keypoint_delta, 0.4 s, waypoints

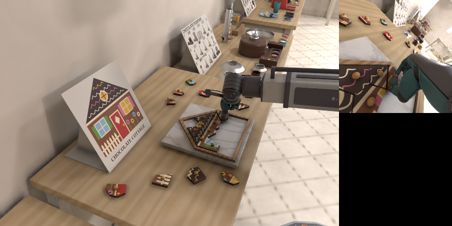R 253 688 1029, -1 100 -1, 26 1 97, 0, tips 18 36 104, 19 58 104, 7 33 70, -8 29 64, -17 31 57. Base. Camera 721, 2 55 83, 100 -4 0

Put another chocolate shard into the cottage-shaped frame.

R499505501t500504497i501494496m500500500r500500499l501500501 B500500500
